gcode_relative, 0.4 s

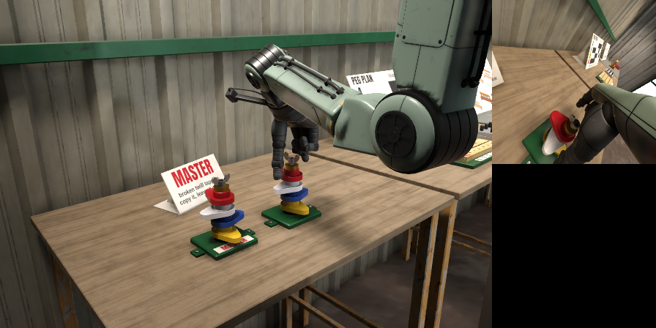R 518 -73 135, -1 -3 -100, 49 -87 2, 80, tips 20 -10 148, 20 125 148, 8 53 88, -13 49 79. Base. Camera -238 414 427, 86 -42 -31, -44 -90 -3

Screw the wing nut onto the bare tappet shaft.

G91 G1 X0.1 Y0.3 Z3.9 A0.0 B0.0 C0.0 S76.4
M100 (thumb) -0.3 6.7 1.2
M100 (index) -1.1 -3.3 1.0
M100 (middle) 0.0 -0.4 1.1
